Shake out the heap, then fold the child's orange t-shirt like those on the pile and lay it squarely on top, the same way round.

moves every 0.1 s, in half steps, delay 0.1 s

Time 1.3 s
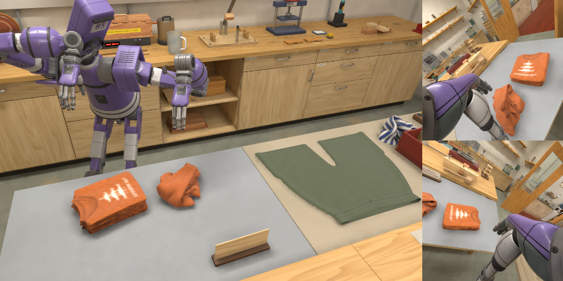C536 R368654520500600500494500400096t515488623i521606624m504606625r487607622e295606531 L469668510500600500506500600096t515512623i521394624m504394625r487393622e485669588

hold
B500501501
B501504503
B502508505
B503512508
B504515510
B504519513
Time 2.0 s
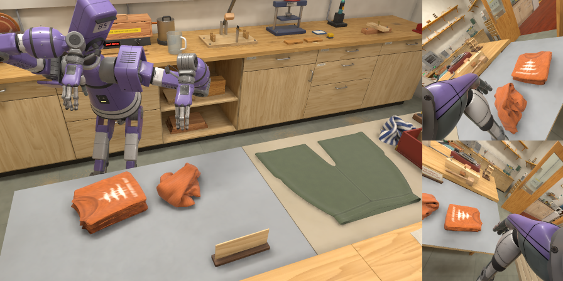C536 R373654519500600500496500400096t515488623i521606624m504606625r487607622e302606528 L474668511500600500504500600096t515512623i521394624m504394625r487393622e490669589

B505522515
B506526517
B506529519
B507531521
B507533523
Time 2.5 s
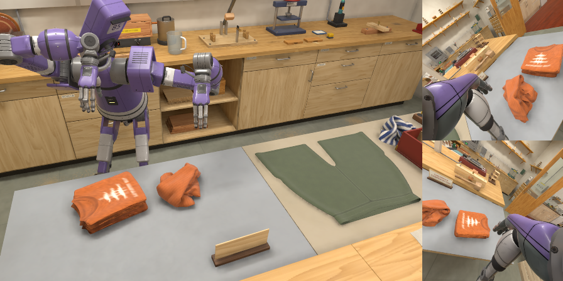C536 R389654517500600500501500400096t515488623i521606624m504606625r487607622e316606522 L490668514500600500499500600096t515512623i521394624m504394625r487393622e502669592

B508536525
B508537526
B508538525
B508539526
B508539527
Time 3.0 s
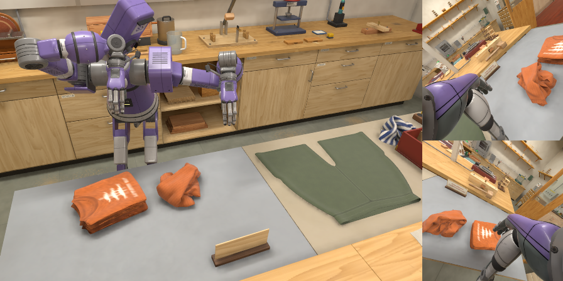C536 R420654515500600500511500401096t515488623i521606624m504606625r487607622e349606512 L520668522500600500489500599096t515512623i521394624m504394625r487393622e526669602

B509539527
B509539526
B508539526
B508537525
B508535524
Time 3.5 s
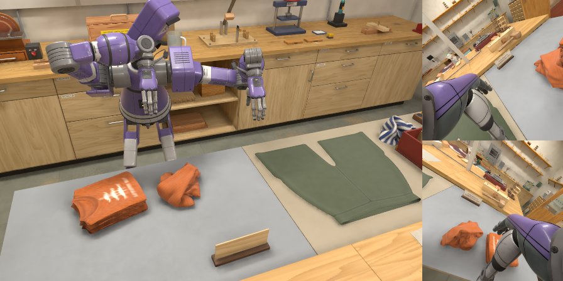C536 R447655516500600500520500402096t515488623i521606624m504606625r487607622e374606507 L547668532500600500480500598096t515512623i521394624m504394625r487393622e542669611

B507533523
B507531521
B507530520
B506527518
B505524516
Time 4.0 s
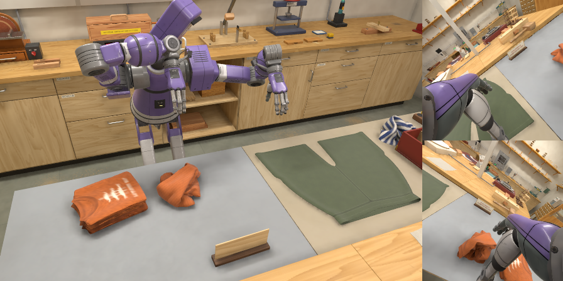C536 R474654519500600500529500404096t515488623i521606624m504606625r487607622e404606503 L572668544500600500471500596096t515512623i521394624m504394625r487393622e562669623

B504520514
B504516511
B503513509
B502509506
B501505504
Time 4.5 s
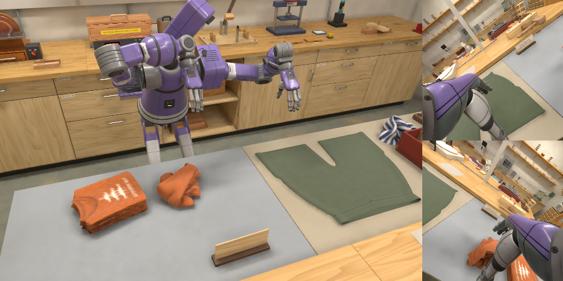C536 R487655521500600500533500406096t515488623i521606624m504606625r487607622e416606503 L583668551500600500467500594096t515512623i521394624m504394625r487393622e569669629

hold
hold
hold
hold
hold
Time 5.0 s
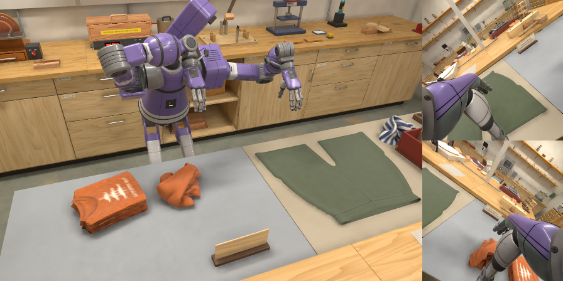C536 R488654522500600500534500406096t515488623i521606624m504606625r487607622e417606503 L584668552500600500467500594096t515512623i521394624m504394625r487393622e569669629

R499518496500494500500t500504501i500496501m500496500r500496500
R497536490500488500500m500495500r500495500
R497550482500482500500i500495501m500495500r500495500
R497556480500480500500t500505501m500499500r500497500
R494562479500478500500t500513502i500494501m500498500
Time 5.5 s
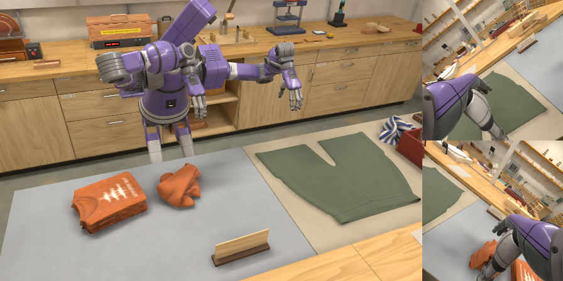C536 R487664519500600500544500410093t515493624i521600626m504601625r488601622e414613498 L584668552500600500467500594096t515512623i521394624m504394625r487393622e569669629

R494568479500476500500t500503501i500499500m500499500
R494574476500474500500t500507501i500496501m500496500
R496576475500474500500t500494499i500502499m500499500e467556477
R496576475500474500500e464556480
R493576475500474500500i500503499e462558484
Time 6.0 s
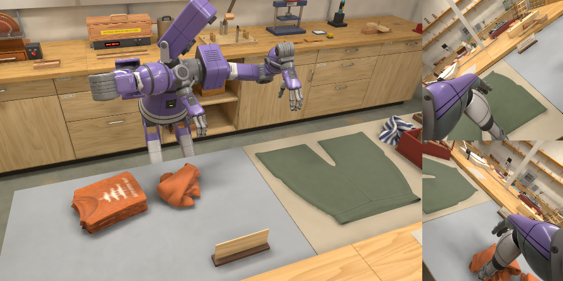C536 R486681513499600500562500422085t515498625i521597626m504599625r488600622e407625493 L584668552500600500467500594096t515512623i521394624m504394625r487393622e569669629

R494574476500474500500t500498499e461560485
R494572476499474498500e463554491
R496566478499476498500
R495560481500480500500
R497552482500482500500
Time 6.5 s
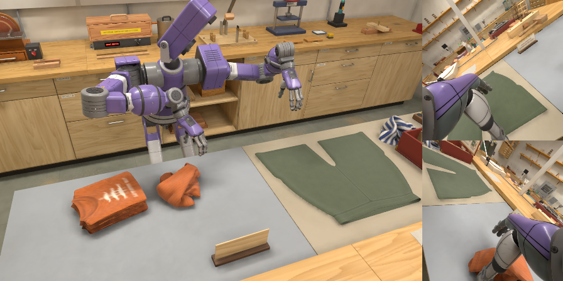C536 R484702507500600500580500439090t515494624i521599625m504599625r488600622e397642490 L584668552500600500466500594096t515512623i521394624m504394625r487393622e569669629

R496544485500486500500
R498526491502492499500
hold
hold
hold
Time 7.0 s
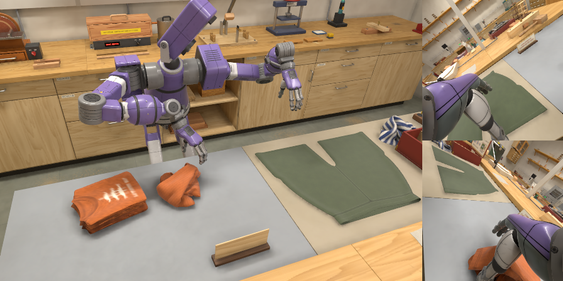C536 R484708505500600500584500445090t515494624i521599625m504599625r488600622e394646490 L584668552500600500466500594096t515512623i521394624m504394625r487393622e569669629

R500512500
R501526502
R501538502
R500544503
R500546503
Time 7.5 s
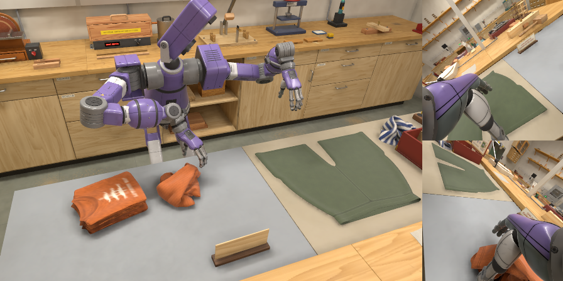C536 R484715505500600500584500445090t515494624i521599625m504599625r488600622e395651489 L584668552500600500466500594096t515512623i521394624m504394625r487393622e569669629

R501544502
R500540500498500501500
R500532500
R501518502
hold
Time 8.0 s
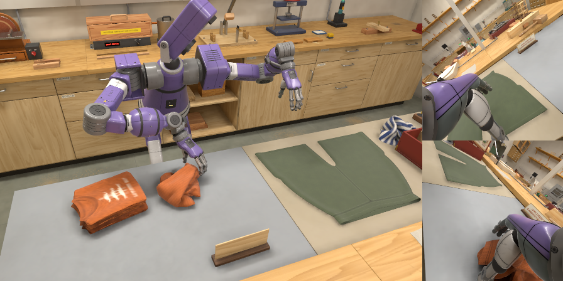C536 R484724505499600500584500445090t515494624i521599625m504599625r488600622e396658489 L584668552500600500466500594096t515512623i521394624m504394625r487393622e569669629

R500500500
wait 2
R500502500
R500506500
R500510500
R500510500
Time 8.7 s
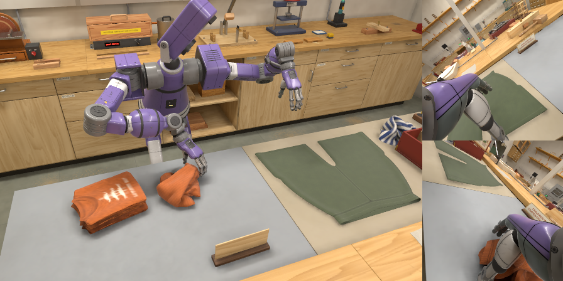C536 R484725505499600500584500445090t515494624i521599625m504599625r488600622e396659489 L584668552500600500466500594096t515512623i521394624m504394625r487393622e569669629

R500510500
R500510500500500497500e500500500
R500510500
R499508498500500500500
R499508498
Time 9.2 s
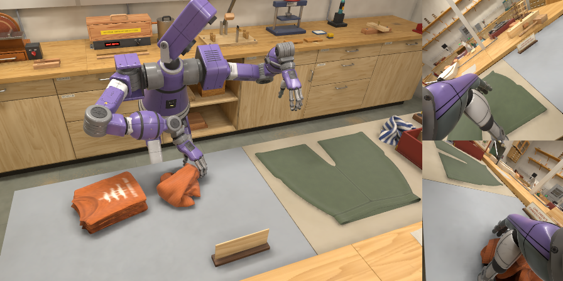C536 R484727505501600500584499445090t515494624i521599625m504599625r488600622e396659489 L584668552500600500466500594096t515512623i521394624m504394625r487393622e569669629

R500510500
R500510500
R500508500
R500504500
hold
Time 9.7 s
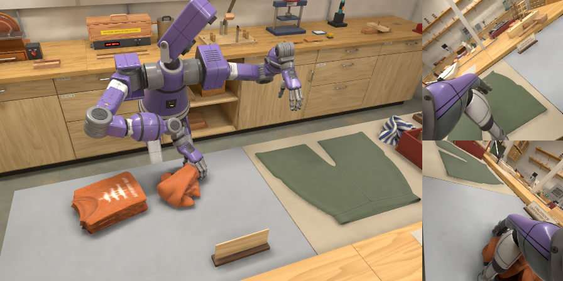C536 R484730505500600500584500445090t515494624i521599625m504599625r488600622e396661489 L584668552500600500466500594096t515512623i521394624m504394625r487393622e569669629

R500502500
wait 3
Rt500506500i500494500m500495500r500495500
hold
Rt500505500i500495500m500495500r500495500
Rt500505500i500495500m500495500r500495500
Rt500505500i500494500m500494500r500495500
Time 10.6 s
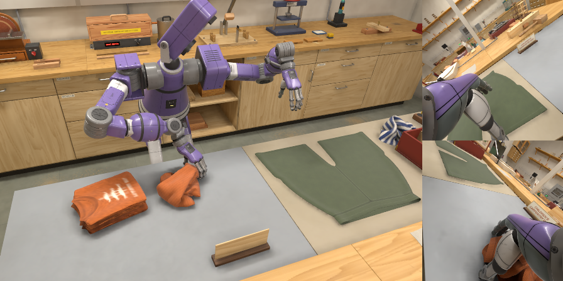C536 R484730505500600500584499445077t515501624i521592625m504595625r488594622e396661489 L584668552500600500466500594096t515512623i521394624m504394625r487393622e569669629

Rt500505500i500495500r500495500
Rt500505500i500495500m500495500r500495500
Rt500505500i500495500m500495500r500495500
R500502500t500505500i500495500m500495500r500495500
Rt500505500i500495500m500495500r500495500
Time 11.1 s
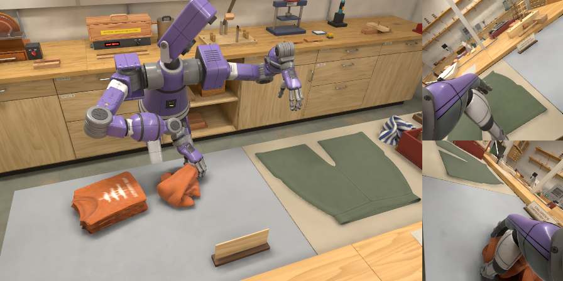C536 R484730505500600500584500445064t515507624i521584625m504587625r488586622e396661489 L584668552500600500466500594096t515512623i521394624m504394625r487393622e569669629

Rt500505500i500495500m500495500r500495500
Rt500505500i500495500m500495500r500495500
Rt500505500i500495500m500495500r500495500
Rt500505500i500495500m500495500r500495500
Rt500505500i500495500m500496500r500495500
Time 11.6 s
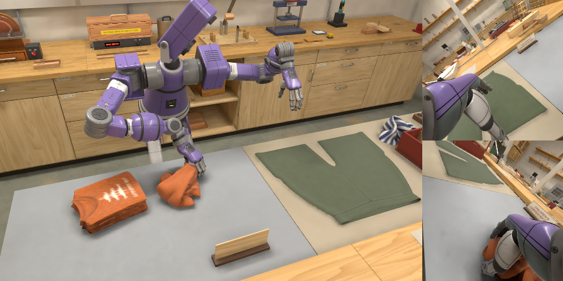C536 R484730505500600500584500445053t515511624i521579625m504580625r488579622e396661489 L584668552500600500466500594096t515512623i521394624m504394625r487393622e569669629

R500502500t500505500i500495500m500496500r500495500
Rt500505500i500495500m500496500r500495500
Rt500505500i500495500m500496500r500495500
Rt500505500i500495500m500496500r500495500
R500500500i500495500m500496500r500495500
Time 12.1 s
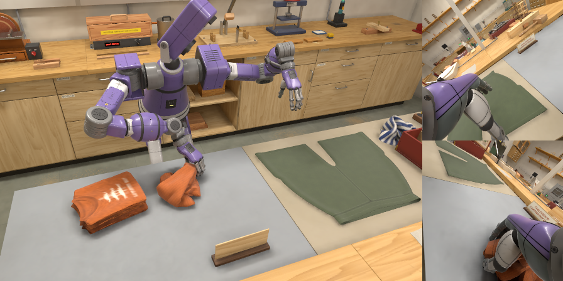C536 R484730505500600500584500445040t515517624i521572625m504573625r488570622e396661489 L584668552500600500466500594096t515512623i521394624m504394625r487393622e569669629

Rt500505500i500495500m500496500r500495500
R500502500t500505500i500495500m500496500r500495500
Rt500505500i500495500m500496500r500495500
Rt500505500i500495500m500496500r500495500
Rt500505500i500495500m500496500r500495500
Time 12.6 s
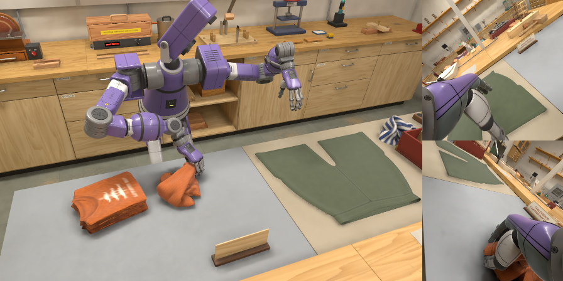C536 R484730505500600500584500445028t515523624i521565625m504567625r488564622e396661489 L584668552500600500466500594096t515512623i521394624m504394625r487393622e569669629

Rt500506500i500495500m500496500r500495500
Rt500506500i500494500m500496501r500494500
Rt500506500i500494500m500496501r500494500
Rt500507500i500494500m500495500r500494500
Rt500507500i500494500m500494500r500494500
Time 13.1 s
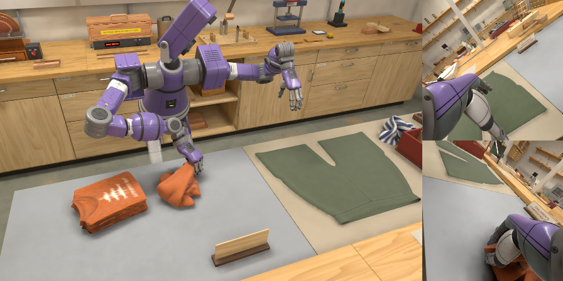C536 R484729505500600500584500445014t515529625i521556626m504560626r488554622e396661489 L584668552500600500466500594096t515512623i521394624m504394625r487393622e569669629

R500500497t500508499i500494499m500494499r500494499
Rt500509499i500493499m500494500r500494499
R500502500t500508500i500494499m500495500
Rm500495500
Rt501503499m500493499
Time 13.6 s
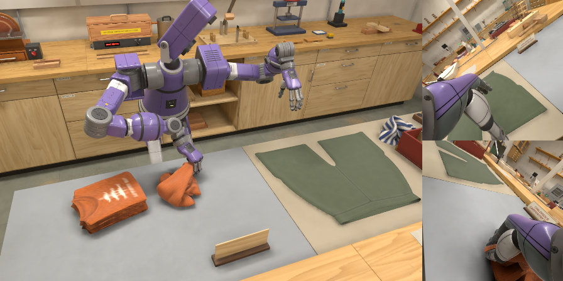C536 R484729505500600500584500445003t514534626i521551626m504554627r487548622e396660489 L584668552500600500466500594096t515512623i521394624m504394625r487393622e569669629

R500502500t501507498i500497499m500497498
Rt502525491i499488495m500493496
Rt505541482i497480491m501490494
Rt507551471i496474485m501485491
R500502500i495475486
Ri496474485
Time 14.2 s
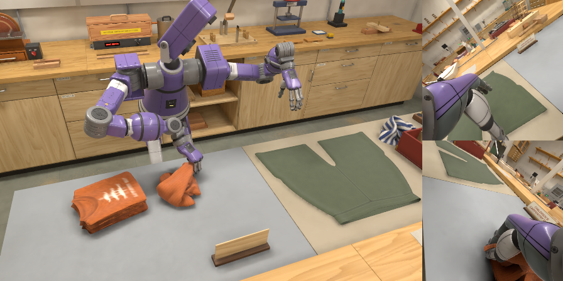C536 R484729505500600500584500445001t515535626i522550626m506553626r487548622e396660489 L584668552500600500466500594096t515512623i521394624m504394625r487393622e569669629

Ri496472485
hold
R500502500t507548472
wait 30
R500490500499500498500 L497500500497504500500
R497476500 L496500498494506499500
R499466498499500498500 L494500499493508498500
R499460498498500497500 L494500499493508498500
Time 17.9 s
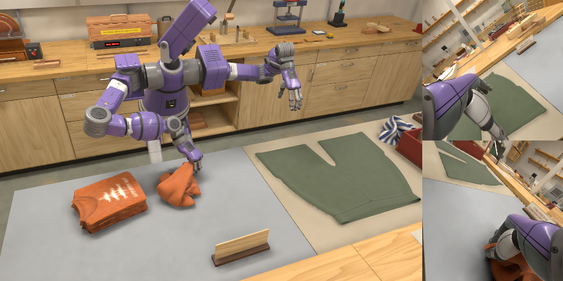C536 R484727505501600499584499445001t515536626i521551626m506553626r487548622e395659489 L584668551500600498469502595096t515512623i521394624m504394625r487393622e569670629

R498456497 L493500501493510498500
R496452495498500497500 L492500499492510499500
R498450494m499484491 L490500497492510499500
R499446496500500497500 L490500497490512497500
R499440493499500496500 L488500497490514497500
